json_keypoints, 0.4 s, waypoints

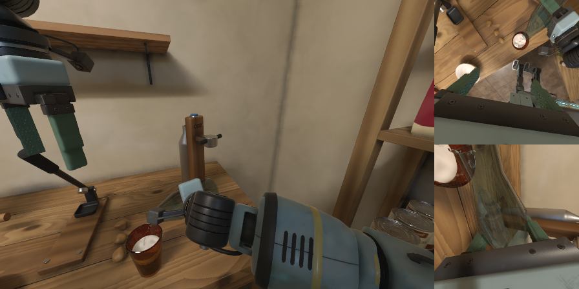R 516 263 128, 58 65 -49, 24 44 87, 70. L 315 348 336, 0 0 -100, 0 -100 0, 110. Camera 220 38 426, 86 38 -34, 41 -91 0
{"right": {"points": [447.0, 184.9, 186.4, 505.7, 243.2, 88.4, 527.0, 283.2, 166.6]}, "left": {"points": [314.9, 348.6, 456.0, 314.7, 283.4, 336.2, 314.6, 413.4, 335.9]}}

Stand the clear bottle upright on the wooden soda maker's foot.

{"right": {"points": [453.2, 181.8, 182.7, 501.2, 247.3, 85.6, 528.7, 279.4, 154.2]}, "left": {"points": [314.8, 348.2, 456.4, 314.9, 283.2, 336.4, 314.8, 413.2, 336.4]}}
